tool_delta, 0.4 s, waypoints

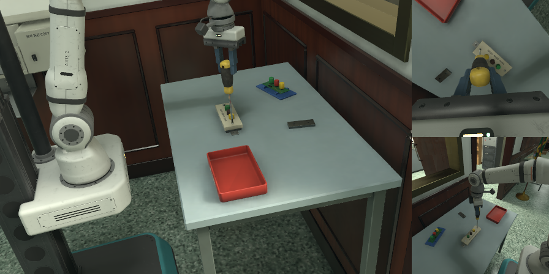R 9 449 1119, 1 100 0, -82 1 57, 31. Base. Camera 1414, -6 51 86, 99 12 0

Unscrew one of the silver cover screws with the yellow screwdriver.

R502503502500501391491 B500500500
